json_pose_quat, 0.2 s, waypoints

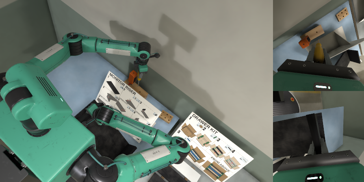R 304 52 270, 1 57 -82, 2 82 57, 16. L 680 1 312, -2 -7 -100, -65 -76 6, 27. Base. Camera 14 -324 1378, 45 22 -86, 63 -77 14
{"right": {"position": [0.304, 0.052, 0.270], "rotation": [0.004, 0.012, 0.954, 0.298], "gripper": 0.016}, "left": {"position": [0.680, 0.001, 0.312], "rotation": [0.036, 0.937, -0.348, 0.005], "gripper": 0.027}, "base": [0.000, 0.000, 0.000]}

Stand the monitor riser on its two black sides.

{"right": {"position": [0.305, 0.050, 0.272], "rotation": [0.003, 0.011, 0.952, 0.305], "gripper": 0.001}, "left": {"position": [0.712, -0.019, 0.232], "rotation": [0.004, 0.926, -0.376, -0.001], "gripper": 0.000}}
